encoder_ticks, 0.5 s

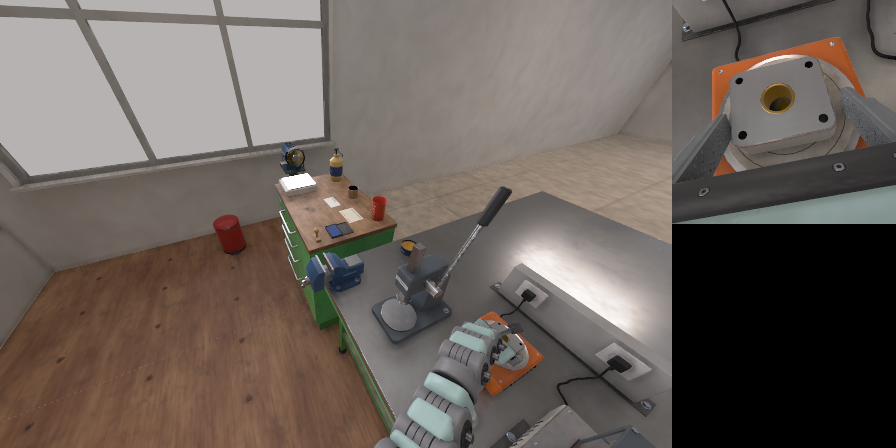R joints -13 17 24 8 4 -16 33, 789 -409 114, 47 -58 -67, -78 -63 0, 110. Torso joints 413. Base. Camera 304 23 875, 77 21 -61, 26 -96 0
1901,2238,2319,2137,2094,1861,2428,110,413,0,0,2048

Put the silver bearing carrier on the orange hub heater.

1901,2170,2391,2256,2259,1750,2551,110,413,0,0,2048
